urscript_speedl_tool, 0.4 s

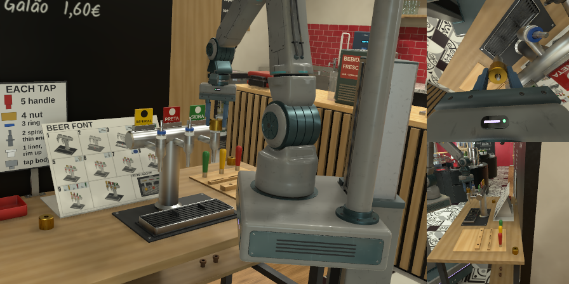R 25 276 1360, 0 100 0, -100 0 9, 40. Base. Camera 581, 1 24 97, 100 -6 0

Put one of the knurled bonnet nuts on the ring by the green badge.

speedl(in_tool([-0.001, 0.000, 0.025, 0.01, 0.00, -0.22]), a=5)
rq_move(185)
set_base([0.000, 0.000, 0.000])
